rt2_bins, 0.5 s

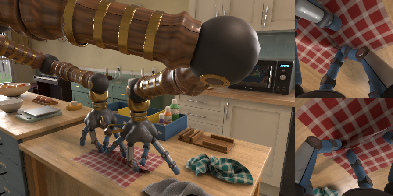R 474 -296 18, 0 0 -100, 98 17 0, 22, tips 0 -21 178, 146 0 157, 0 21 179, -146 0 158. L 477 -86 21, 1 0 -100, -99 -17 -1, 0, tips 0 5 179, 116 0 177, 0 -7 181, -115 0 177. Base. Camera -69 -758 437, 77 60 -23, 62 -79 0

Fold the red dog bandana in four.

0 128 129 131 128 128 128 226 128 128 128 128 128 128 128 128 128 128 128 128 128 128 133 128 128 128 255 128 128 128 128 128 128 128 128 128 128 128 128 128 128 128
